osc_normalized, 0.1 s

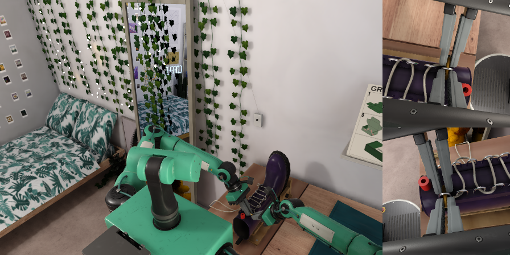R 500 -41 899, 0 74 -67, 100 -1 0, 6. L 500 -5 906, 0 -52 -85, -100 0 -1, 6. Base. Camera -308 -469 1903, 63 58 -51, 63 -77 -10

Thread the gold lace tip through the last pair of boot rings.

[0.000, 0.000, 0.000, 0.001, -0.010, 0.005, 0.63, 0.000, 0.000, 0.000, 0.000, 0.000, 0.000, 1.00, 0.000, 0.000, 0.000]
